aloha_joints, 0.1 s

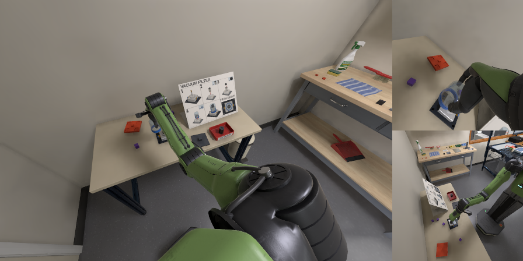R joints 40 4 80 -83 5, 678 -194 1017, 0 0 -100, 99 -12 0, 33, tips 15 13 125, 16 78 125, 7 45 63, -10 42 56. Torso joints 791. Head -38 48. Camera 112 -49 1544, 53 -41 -74, -62 -79 0
[0.706, 0.067, 1.389, -1.451, 0.090, 0.34, 0.015, 0.013, 0.125, 0.016, 0.078, 0.125, 0.007, 0.045, 0.063, -0.010, 0.042, 0.056, 0.791, -0.664, 0.838]

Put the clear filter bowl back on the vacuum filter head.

[0.726, 0.104, 1.368, -1.454, 0.133, 0.18, 0.016, 0.032, 0.122, 0.017, 0.060, 0.122, 0.007, 0.045, 0.063, -0.010, 0.042, 0.056, 0.791, -0.661, 0.838]
